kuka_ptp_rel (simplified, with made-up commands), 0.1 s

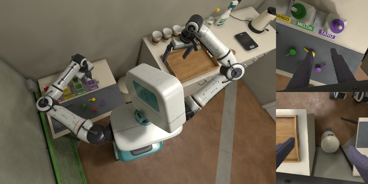R joints 156 49 -119 95 -48 111 -138, 360 -289 521, 0 0 -100, 0 100 0, 128. L joints 85 47 -81 93 87 -95 -97, 499 257 218, 1 0 -100, 61 -79 0, 42. Torso joints 403. Base. Camera -61 159 1231, 34 -22 -91, -29 -95 12

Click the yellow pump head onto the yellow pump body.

R: PTP_REL {A1 -0.03, A2 0.07, A3 -0.03, A4 0.09, A5 -0.04, A6 -0.06, A7 0.00}
L: PTP_REL {A1 -1.55, A2 1.63, A3 -0.29, A4 3.03, A5 -0.95, A6 1.24, A7 5.60}
